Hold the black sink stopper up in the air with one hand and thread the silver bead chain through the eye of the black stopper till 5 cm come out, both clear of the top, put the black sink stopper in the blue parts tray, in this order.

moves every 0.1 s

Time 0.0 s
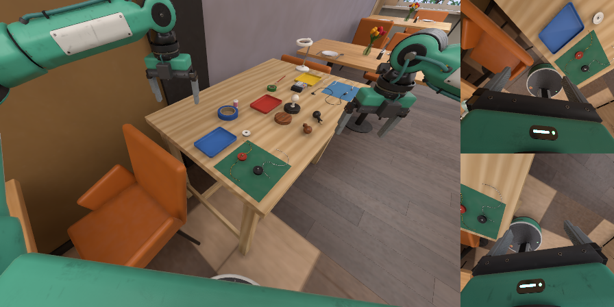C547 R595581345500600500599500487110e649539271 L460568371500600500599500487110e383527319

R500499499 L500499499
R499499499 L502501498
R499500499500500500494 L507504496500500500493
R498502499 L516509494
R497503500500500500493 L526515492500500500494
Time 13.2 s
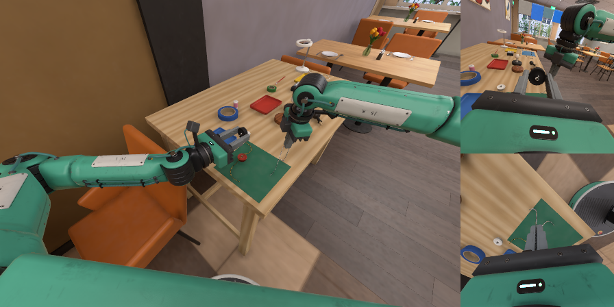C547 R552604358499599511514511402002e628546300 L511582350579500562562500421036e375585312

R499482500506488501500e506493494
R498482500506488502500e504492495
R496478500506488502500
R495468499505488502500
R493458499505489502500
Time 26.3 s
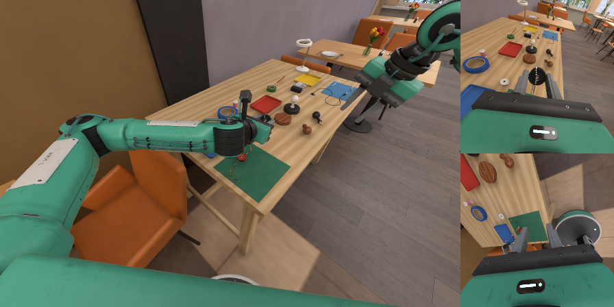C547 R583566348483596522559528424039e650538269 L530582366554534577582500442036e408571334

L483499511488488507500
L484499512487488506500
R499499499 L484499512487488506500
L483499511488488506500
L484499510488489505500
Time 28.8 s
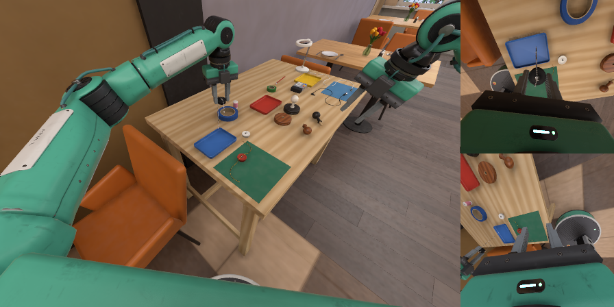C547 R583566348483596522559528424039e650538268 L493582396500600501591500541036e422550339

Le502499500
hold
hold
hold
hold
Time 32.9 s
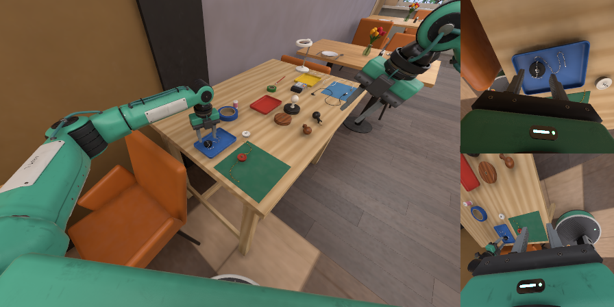C547 R583566348483596522559528424039e650538269 L476621389501600500591499542054e401572332

L499453499
L500455500
L500463499
L500473499
L499483499
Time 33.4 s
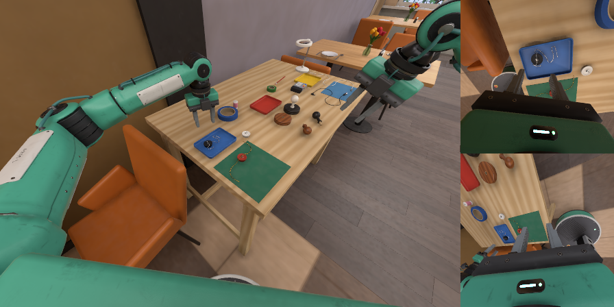C547 R583566348483596522559528424039e650538269 L476602389501600500591499542054e402563333

L499492499e503494502
Le502497501
hold
hold
hold
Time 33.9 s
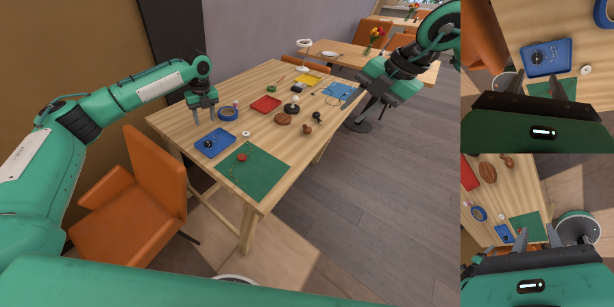C547 R583566348483596522559528424039e650538269 L476601389501600500591499542054e402562333

hold
hold
hold
hold
hold
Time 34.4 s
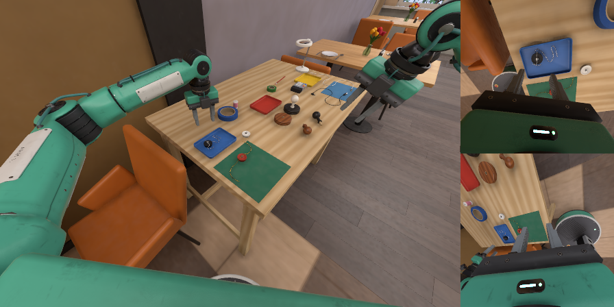C547 R583566348483596522559528424039e650538269 L476601389501600500591499542054e402562333

done
